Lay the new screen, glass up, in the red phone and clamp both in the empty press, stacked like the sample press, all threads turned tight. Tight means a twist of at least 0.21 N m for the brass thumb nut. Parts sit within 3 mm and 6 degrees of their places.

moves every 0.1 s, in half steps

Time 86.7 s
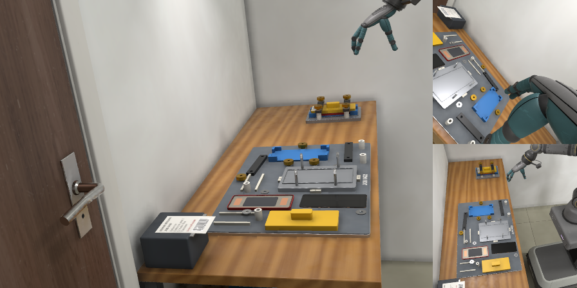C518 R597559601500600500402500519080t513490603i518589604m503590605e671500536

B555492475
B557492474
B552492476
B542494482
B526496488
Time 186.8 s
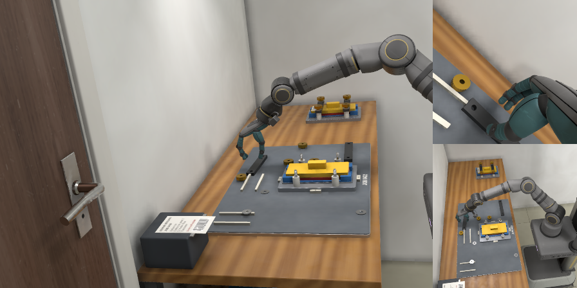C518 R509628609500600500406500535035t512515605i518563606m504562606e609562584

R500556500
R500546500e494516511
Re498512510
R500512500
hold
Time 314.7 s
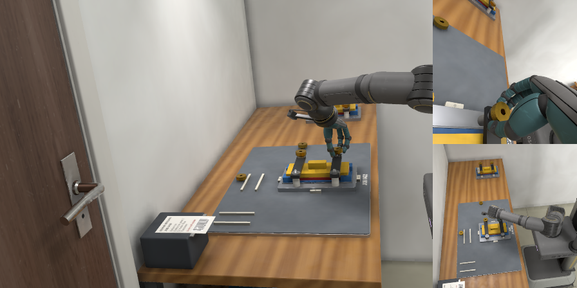C518 R567623587501600500575499566025t514520605i521558605m504557605e602567510

R501496502498372501500t500496500i500504500m500505500
R501498502500362500500i500505500m501505500
R500500500500358500500t499497500i500503500
R500500500500358500500
R500500500500358500500
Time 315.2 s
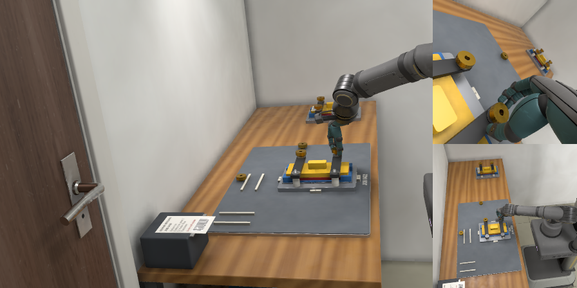C518 R567622587500600500487500599034t513516605i521562605m505563605e625552509

R500502500500360500500
R500504500500368500500i499501500
R500506500502380499500
R501508502502388499500
R502508504502392499500
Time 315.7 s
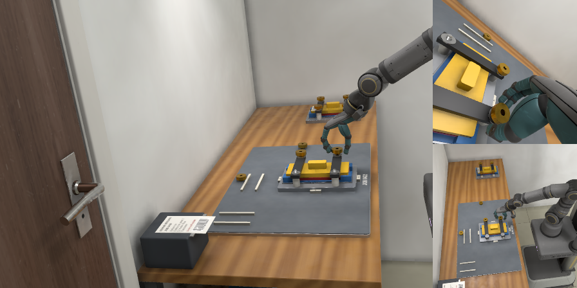C518 R567622586500600499418500557035t513515605i520563605m505563605e646539532

R500506504502392499500
R500504504500384500500
R498502505500372500500
R497498503501364502500
R497496503502358504500
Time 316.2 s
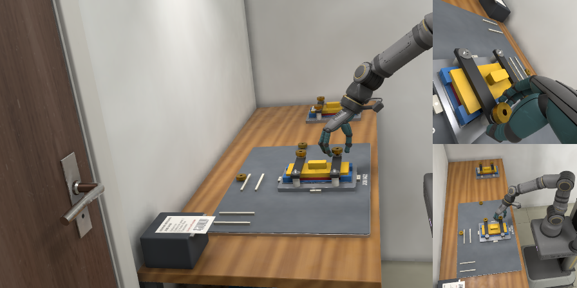C518 R568623586502600500402502480035t513515605i520563605m505563605e644538548

R497496503500356504500
R499498503499356503500
R499500503498356501500
R501500502498358501500e408536559
R500502500497358499500
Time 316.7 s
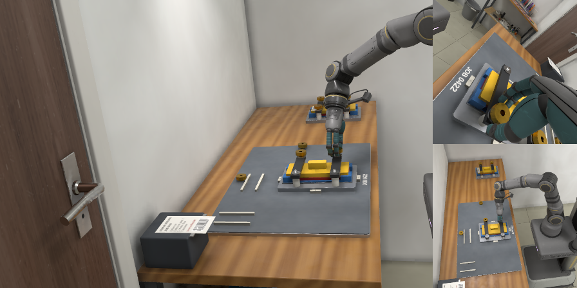C518 R567623587500600501451501413035t513515605i520563605m505563605e625542559

R503500501497358499500
R500500500497368499500
R500500500497384499500
R500500500500416500500
R500500500500450500500
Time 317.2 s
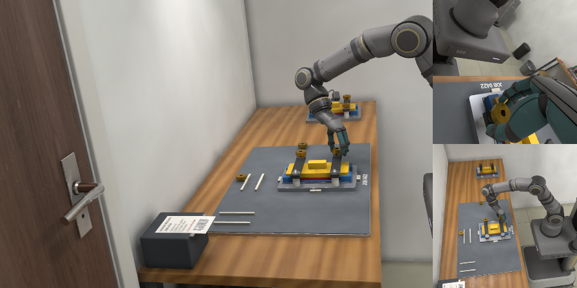C518 R567623587500600500536500407035t513515605i520563605m505563605e613548565

hold
hold
hold
hold
R501498502t500504500i500497500m500497500
R501496502t500505500i500496500m500496500
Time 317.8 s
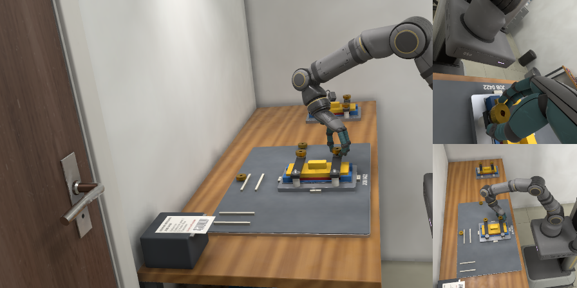C518 R567623587500600500542500409032t513517605i520562605m505562605e612549565

Rt500505500
R498494501500502500500t500505500i500497501m500496501
R498494501t500499500i500497501m500496501
R498494501500504500500t500499500i500496500m500495500
R500496500500514500500i500494500m500494500
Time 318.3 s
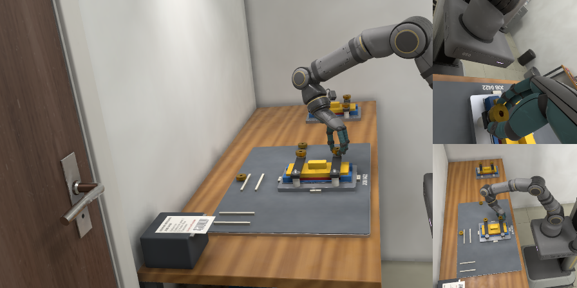C518 R567622587500600500541500409026t512518605i520557606m505557606e612549565

R501498502500532500500i500496500m500499500
R501498502500566500500t501506499i500497499m500497498
R499500503500600500500t501512497i499495498m500494497
R499498503500626500500t501516496i499494497m499492496
R498498501500638500500t501514497i499493498
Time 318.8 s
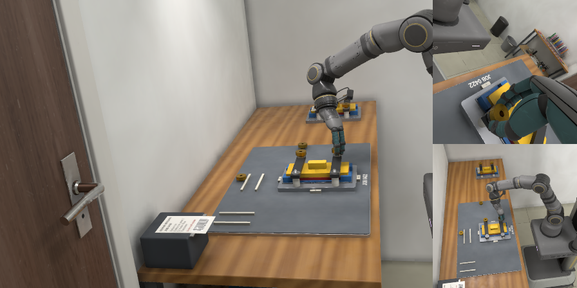C518 R567622587501600500489501401022t513521604i520556605m505556605e618545564

R498498501500642500500t501511497i499494498m499492497
R498498501500644500500t501512497
R499498503501644502500t501511498
R499498503501644502500t500510498i499495499m500494498
R501498502501644502500t500509498i500496499
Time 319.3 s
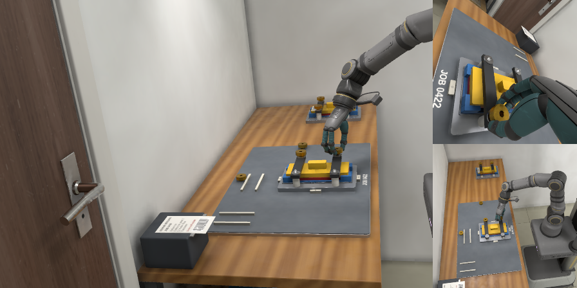C518 R567622586501600501413501452023t513520604i520556605m505556605e635539554

R502498504500642500500t500510498i500495499
R502498504501634502500t500512497m500493497
R502498504501624502500t501513497i499493498m500491497
R499498503502616504500t501512497
R499498503501612502500
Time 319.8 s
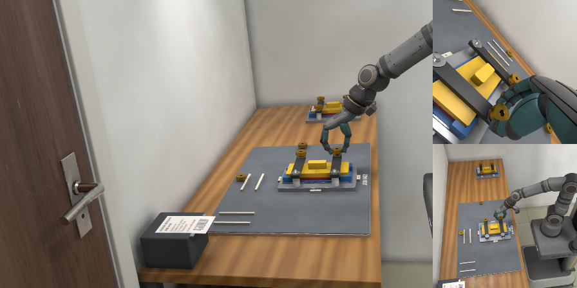C518 R567622586501600500406501535022t512522604i521556605m506558606e649538542

R499496503501610502500t502511497
R499496503503614501500
R499498503502620499500e425532386
R501500502504630498500
R501500502502636499500
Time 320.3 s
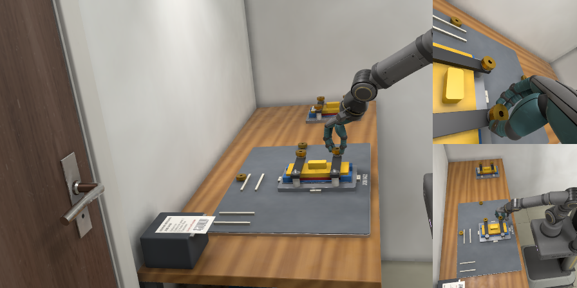C518 R567622587500600500458500591022t513522604i521556605m506557606e640542523

R501500502501642497500
R501500502502644499500
R501500502500644500500
R503500501500644500500
R502500499500634500500
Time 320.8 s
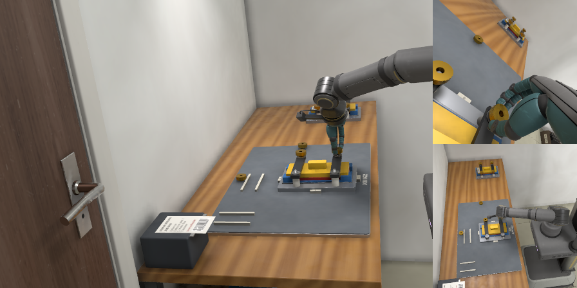C518 R567622587500600500550500587022t513521604i521555605m506556606e616555512

R502500499499620498500
R502500499499588498500
R502500499499554498500
hold
Rt500511497i498494499m499492497
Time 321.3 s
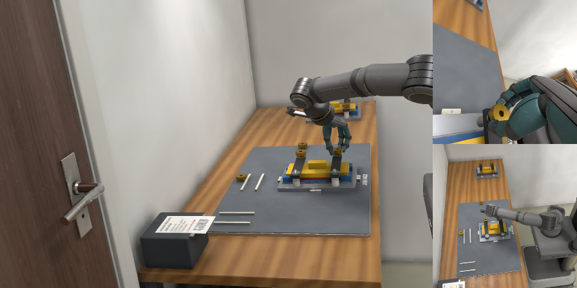C518 R567622587501600501585499553022t513521604i521555605m506556606e601563516

Rt500513497
hold
Rt500512497
Rt500506499i500497499m500496499
Rt500499500i501500500m501500500
R500498500498488501500t500499500i500501500m500501500
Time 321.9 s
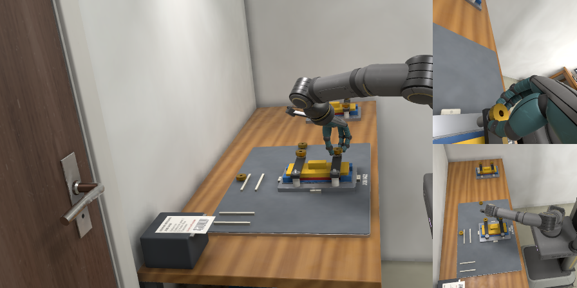C518 R567622587501600500585499553024t514520604i521557606m506557606e601563516

R500498500498472501500t500498500i500502500m500502500
R500498500498440501500t500498500i499502500m499502500
R501498502500406500500t500497500i500503500m500503500
R501498502500380500500t499496500i500505500m500505500
R501500502500366500500t499498500m500504499
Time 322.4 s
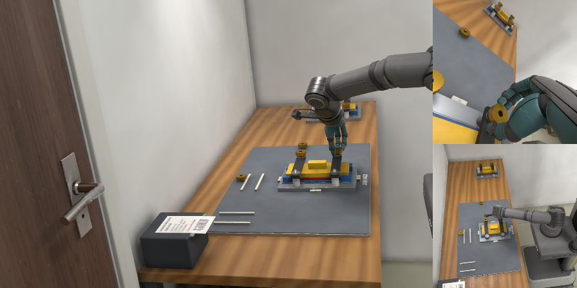C518 R567621587500600500550500587033t513516604i520562606m505562606e611558512

R500500500500360500500
R500502500500358500500
R500502500500358500500
R500502500500358500500
R499504498500364500500
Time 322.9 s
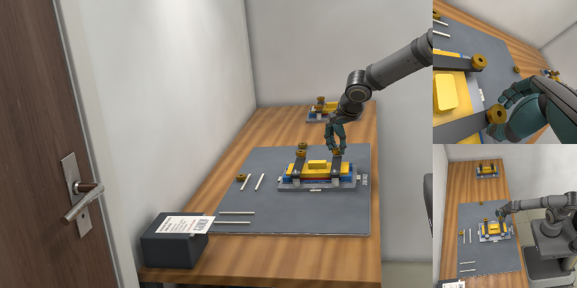C518 R567621587500600499468501595035t513516604i520563606m505563605e636544519

R500504500500372500500
R501506502502382499500
R500506504502388499500
R500506504502390499500
R500504504502386499500
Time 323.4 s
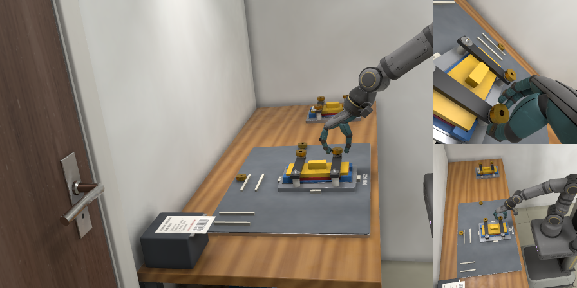C518 R567622586501600499407501536035t513516604i520563606m505563605e650538540

R499502503500376500500
R497498503501366502500
R497496503500360504500
R497496503500358504500
R497498503500356504500
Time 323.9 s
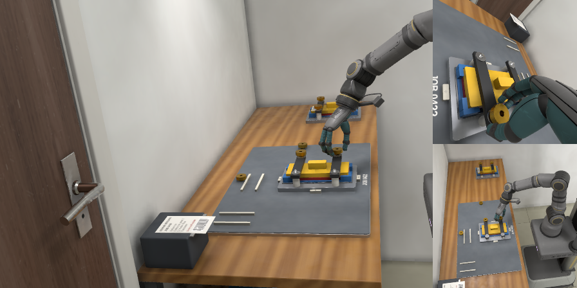C518 R567622587501600500413501451035t513516604i520563606m505563605e639538552

R499498503499356503500
R501500502498356501500
R500500500497356499500e407540546
R500500500497358499500
R500500500497364499500
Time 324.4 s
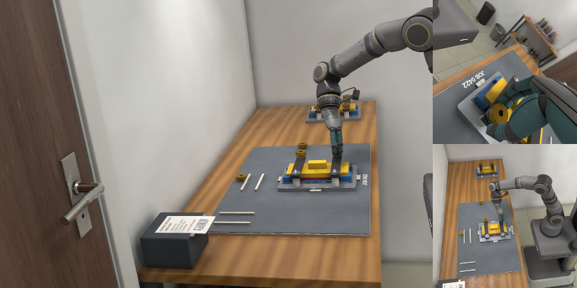C518 R567622587500600501491501400035t513516604i520563606m505563605e618544561

R501500502497378499500
R500500500499404498500
R500500500500440500500
hold
hold
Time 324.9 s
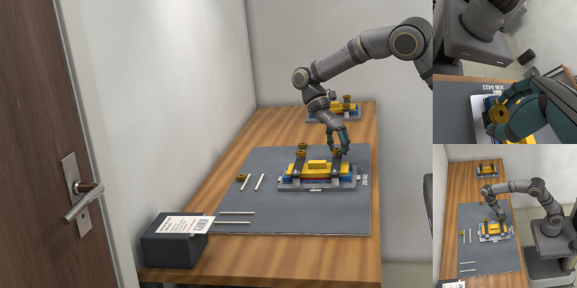C518 R567622587500600500541500409035t513516604i520563606m505563605e611549563

hold
hold
Rt500503500i500497500m500498500
Rt500506500i500494500m500495500
Ri500494500
R500498500500502500500t500505500i500493500m500495500
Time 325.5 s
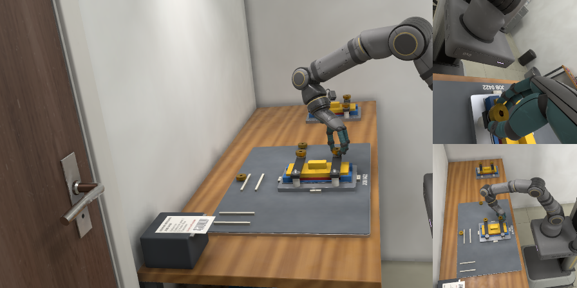C518 R567622587500600500541500409026t513520605i520558606m505559605e611549563

Rt500499500i500493500m500495500
R500498500500504500500i500498500m500495500
R498500501500514500500t500504499i499497499m500499499
R499500503500532500500t501511498i499496498m500498499
R499500503500566500500t501515497i499493498m500496498
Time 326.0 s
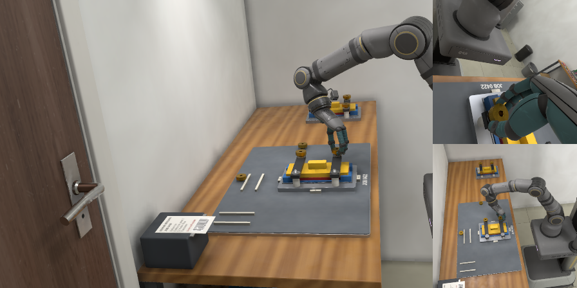C518 R567622587500600500533500405023t513521604i520556606m505557605e611549563

R500498500500600500500t501513497
R500498500500626500500i499492498m500494498
R500498500500638500500t502512497
R500498500500642500500
R498498501498644501500
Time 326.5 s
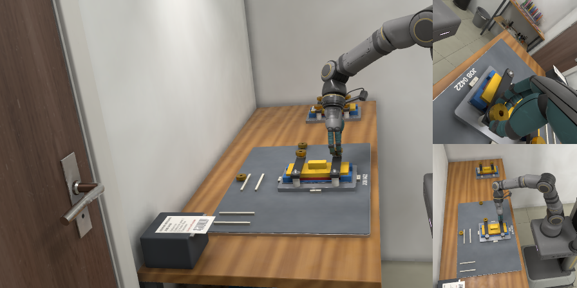C518 R567622587501600501452501412022t512521604i521555606m506557605e623543560

R498498501499644503500t503513497i498492498
R500500500499644503500
R500500500500644500500t503514496
R501500502500642500500
R501498502500634500500
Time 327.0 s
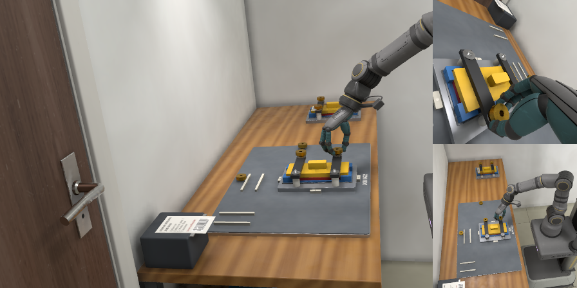C518 R567622587502600500401502488021t512522604i521555606m505557605e643538549

R501498502501624502500
R498498501503614503500
R498498501503608503500
R498498501503606501500e466510406
R498498501501610502500
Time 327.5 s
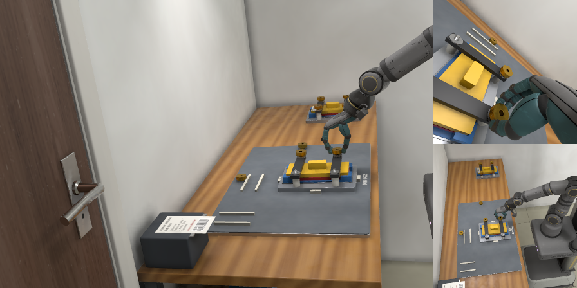C518 R567622586500600500420500560022t512523604i521556606m505558605e649539537

R498500501502618499500
R499500503502628499500
R499500503501636497500t503512497i498490497m499492497e392546409
R499500503501642497500
R499500503502644499500
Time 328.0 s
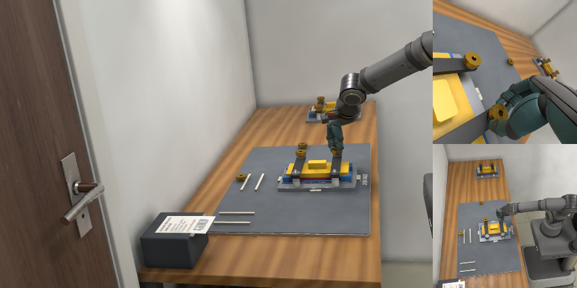C518 R567622587500600500493500600022t513522604i521556606m505556605e632545518

R501500502502644499500
R500500500500644500500m500495498
R500500500500636500500
R500500500500622500500
R500500500499592498500
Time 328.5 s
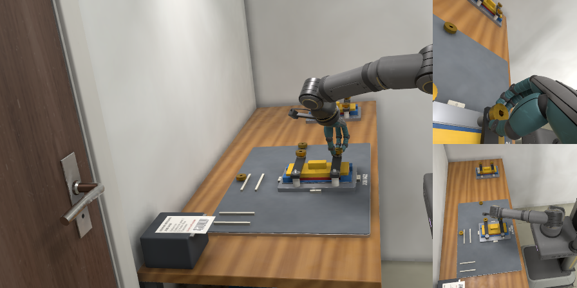C518 R567622587500600501574499567022t513522604i520556606m505556605e608558514

R500500500499556498500
hold
hold
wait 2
Rt501510498i499493498m500496499
R501500502498498501500t500503499i500498499m500499499
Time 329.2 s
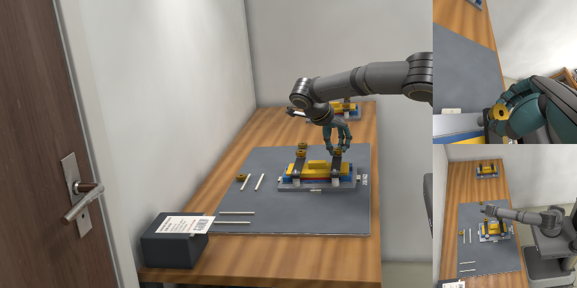C518 R567622587501600500585499553022t513522604i521556606m505556605e602562517

R501500502498484501500t500499500i500501500m500501500
R501500502500462500500t500499500i500501500m500501500
R500498500500428500500t500498500i500502500m500502500
R500498500500396500500t500498500i500502500m500503500e593444478
R500498500500374500500t500495500i499507500m500506500
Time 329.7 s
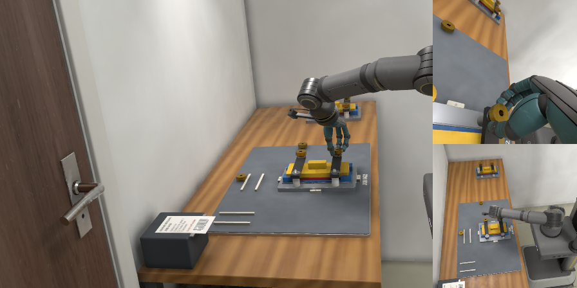C518 R567622587500600500571500570026t513519604i521558606m504559605e609558514

R501500502500362500500i499505500m500504500
R500502500500358500500t500497500m501502500
R500502500500358500500
R500504500500360500500m501500500
R499504498500362500500
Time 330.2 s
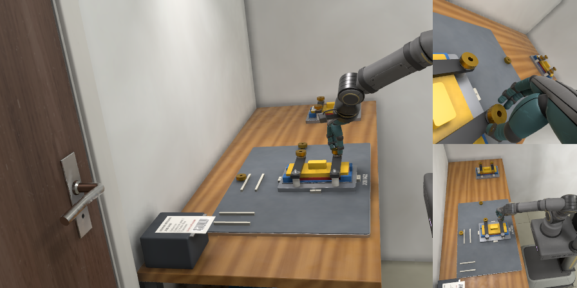C518 R567621587500600500479500598035t513515604i520563606m505563605e634544519

R497504499500370500500
R498504501500378500500
R499504503502386499500
R502504504502392499500
R502502504502394499500
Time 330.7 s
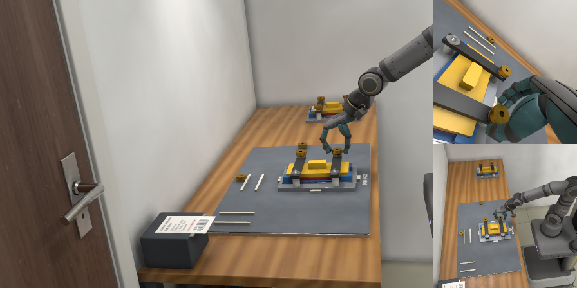C518 R567622586500600499414501552035t513515604i520563606m506563605e649538538

R500502504502386499500
R500500504500376500500
R497498503501364502500
R497496503500360504500
R497496503500356504500
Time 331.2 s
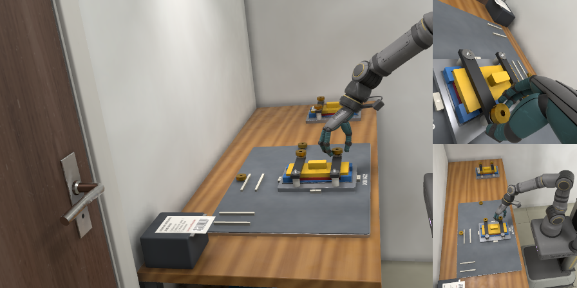C518 R568622586502600500402502482035t513515604i520563606m506563605e642538551

R497498503499356503500
R499500503499356503500e384532549
R500500500498356501500
R500500500498358501500
R500500500497358499500
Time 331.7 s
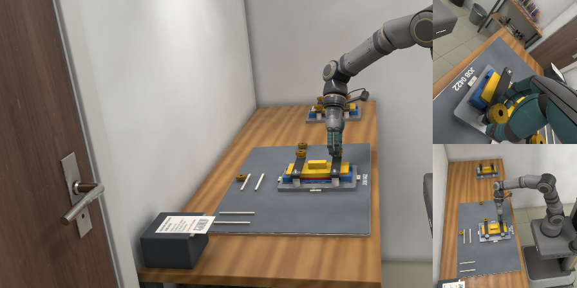C518 R567622587500600501466501406035t513515604i520563606m506563605e621543559

R500500500497368499500
R500500500497382499500
R500500500499412498500
R500500500499446498500
hold
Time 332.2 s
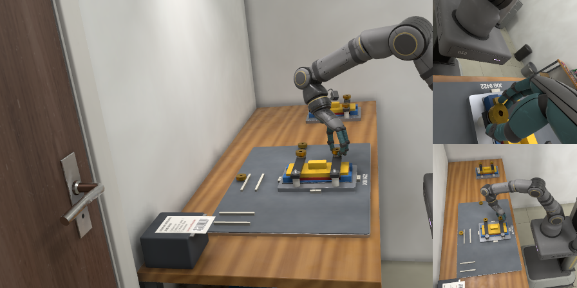C518 R567622587500600500538500407035t513515604i520563606m506563605e610549563

R501500502500492500500
hold
hold
Rt500501500i500498500
Rt500505500i500494500m500495500
hold
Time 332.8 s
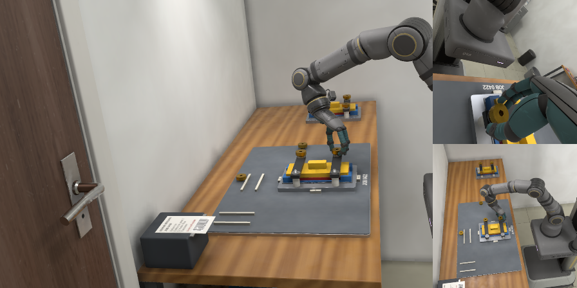C518 R567622587500600500541500409030t513517604i520560606m506561605e610549563

Rt499505500i500494500
R500498500t499504500i500493499m500495500
R500498500500502500500t500501500i500498499
R500498500500504500500i500498499m499500500
R501500502500514500500t500506499i499496499m500499499
R501500502500532500500t501511498i499493499m500497499
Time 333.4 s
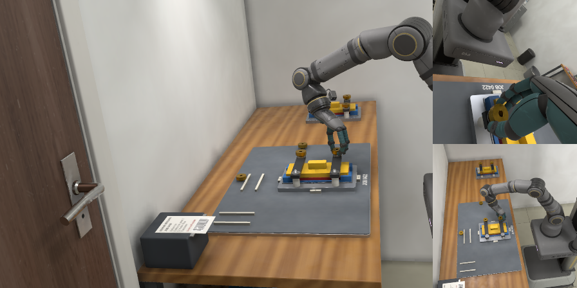C518 R567622587500600500540500408025t513519605i520557605m505557605e610549563

R500500500500566500500t501513497m500495498
R500498500500600500500t502513497i499492498m500494498
R498500501500626500500
R498498501500638500500t502511498m500495499
R498498501500642500500t502510498i499494499m500496499
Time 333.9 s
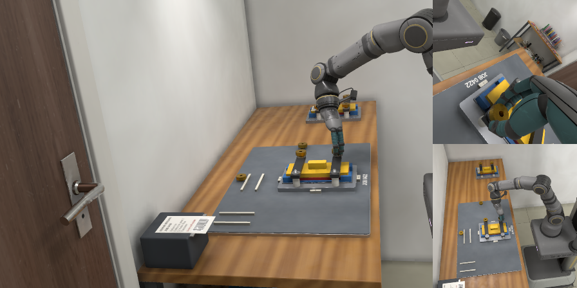C518 R567622587501600501479501402022t512521605i521555605m506556605e619544561

R501498502501644502500
R501500502501644502500
R501500502501644502500
R501500502500642500500t502513497i498492498m499495498
R501500502500642500500t502514496m499494498
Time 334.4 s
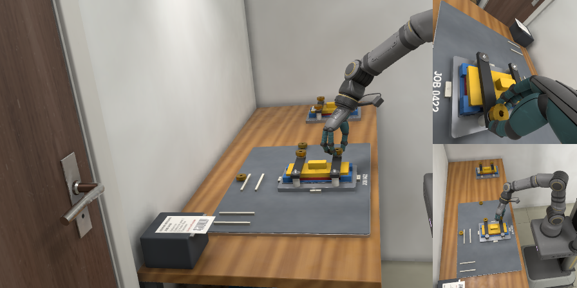C518 R567622587501600501412501452022t512521605i521556606m506557605e639538552

R501500502501632502500t502514496i498491497
R501500502501622502500m500493498
R499498503502612504500
R499498503501608502500
R498498501503606501500
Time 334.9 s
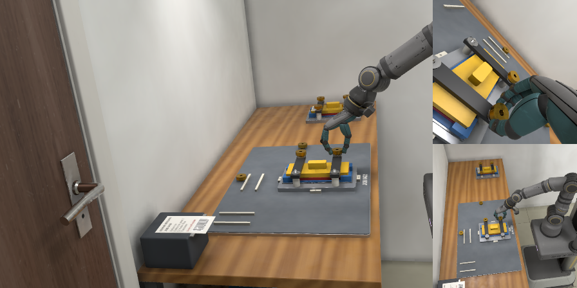C518 R567622587501600499409501541022t513523604i520557606m505557605e650538541

R498500501503610501500
R499500503502616499500
R499500503502626499500
R499500503502634499500e408524442
R499500503502640499500
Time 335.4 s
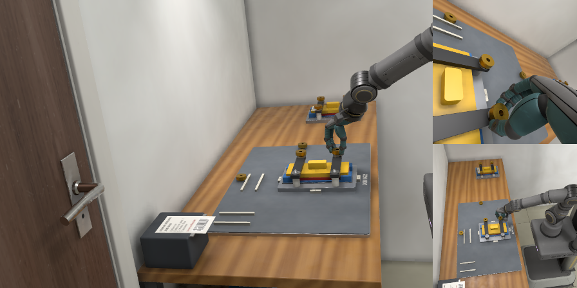C518 R567622587500600499455501590022t513522604i520557606m505557605e639541526

R501500502502644499500e381538461
R501500502502644499500
R501500502500644500500
R500502500500638500500
R500502500500624500500
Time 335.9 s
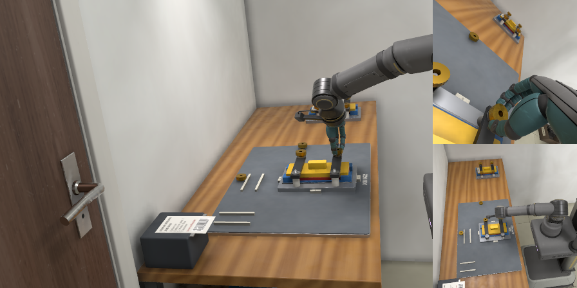C518 R567622587500600501555499584022t513521604i520556606m505556605e615551519

R500502500499596498500
R500500500497560499500t501512497i499492498m500495498
Rt501510498i499493498m500496498
hold
R500500500500502500500
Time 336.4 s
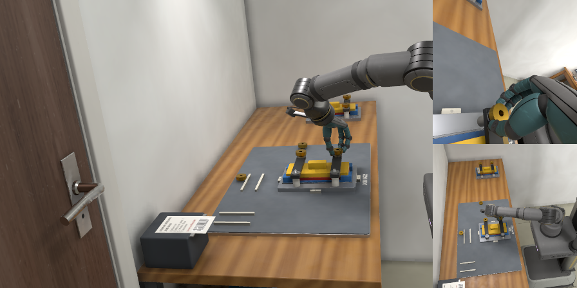C518 R567622587501600500585499553022t513521604i521556606m505556605e604558521

Rt501511497m500495498
Rt501513497i498492498
Rt500507499i499495499m500497499
Rt500501500i500499500m500499500
R500498500500492500500t500499500i500501500m500501500
R500500500500476500500t500498500i500502500m500502500e523484497
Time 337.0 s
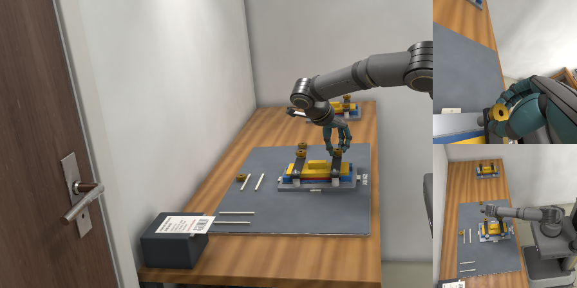C518 R567622587501600500584499554025t513520605i521557606m506558605e604558520

R501500502500448500500t500498500i500502500m500502500
R501498502500414500500t500497500i500502500m500503500
R501498502500386500500t500496500i500506500m500505500
R501498502500368500500i499505500m500504500e627430513
R500500500500360500500
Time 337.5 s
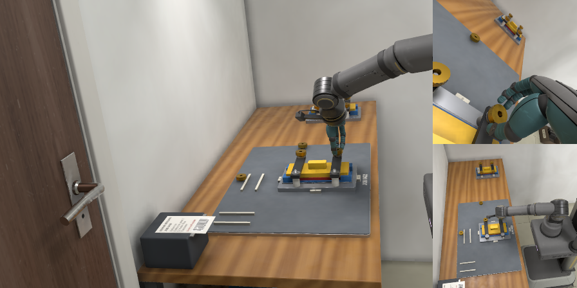C518 R567622587500600501537499593034t513516605i520563606m506563605e618549519

R500502500499358498500
R499506498499358498500
R499506498499358498500i500499500
R499504498500362500500
R498502501500372500500
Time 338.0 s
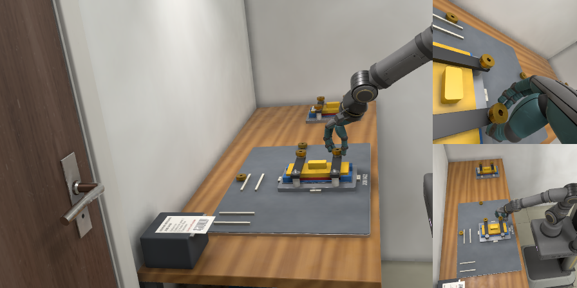C518 R567622586501600499446501584035t513515605i520563606m506563605e641540528

R498500501501384502500
R499500503500392500500
R500502504502394499500
R500502504502392499500
R500502504500382500500
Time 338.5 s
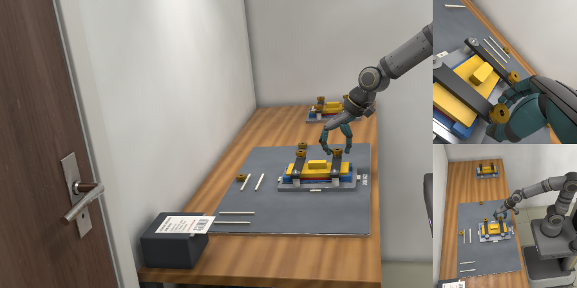C518 R567623586502600500404502527035t513515605i520563606m506563605e651538544

R499500503501372502500
R497498503499362503500
R497496503500358504500
R497496503500356504500
R497498503500356504500
